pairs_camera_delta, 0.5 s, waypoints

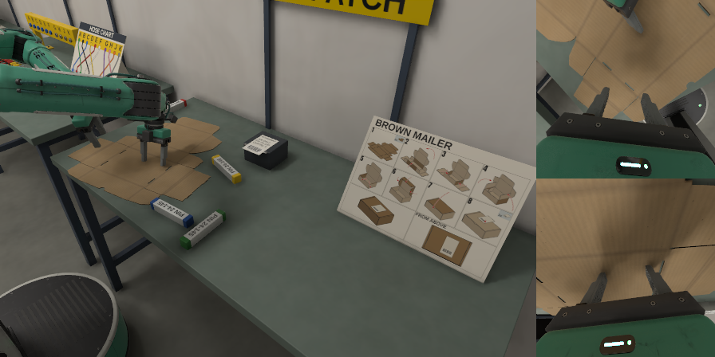R -413 -66 1347, -11 94 32, 92 22 -31, 72. L -583 -142 1289, 9 66 74, 3 74 -67, 59. Base. Camera 758, -1 -81 -59

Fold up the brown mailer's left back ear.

R: position x=-1 y=+13 z=+4 rotation rx=+19.0 ry=+4.2 rz=-6.8 | L: position x=-14 y=-37 z=+73 rotation rx=-12.0 ry=-29.9 rz=-25.4 grip=+24 | base forward=+0 left=+0 turn_left=+0.0
